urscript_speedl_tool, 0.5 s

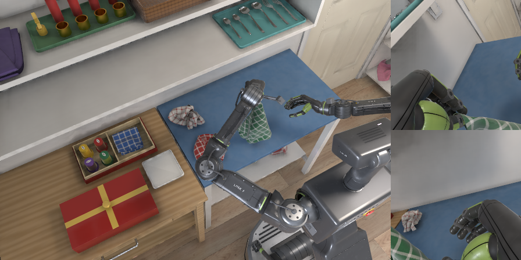R 387 1203 870, -83 52 -19, -26 -7 96, 35, tips 15 22 124, 21 71 125, 4 72 125, -13 72 122, -28 74 110. L 221 1070 841, 7 98 16, -26 18 -95, 0, tips 14 -40 125, 23 -51 126, 4 -50 126, -13 -47 121, -27 -49 109. Base. Camera 2206, -3 84 54, 100 4 0

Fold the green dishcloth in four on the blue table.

speedl(in_tool([0.010, 0.003, 0.018, -0.13, 0.44, 0.16]), a=5) # right
rq_move(163) # right
set_thumb([0.000, 0.000, 0.000]) # right
set_index([0.000, 0.000, 0.000]) # right
set_middle([0.000, 0.000, 0.000]) # right
set_ring([0.000, 0.000, 0.000]) # right
set_little([0.000, 0.000, 0.000]) # right
speedl(in_tool([-0.015, -0.030, -0.113, -0.13, -0.10, -0.60]), a=5) # left
rq_move(255) # left
set_thumb([0.000, 0.000, 0.000]) # left
set_index([0.000, 0.000, 0.000]) # left
set_middle([0.000, 0.000, 0.000]) # left
set_ring([0.000, 0.000, 0.000]) # left
set_little([0.000, 0.000, 0.000]) # left
set_base([0.000, 0.000, 0.000])
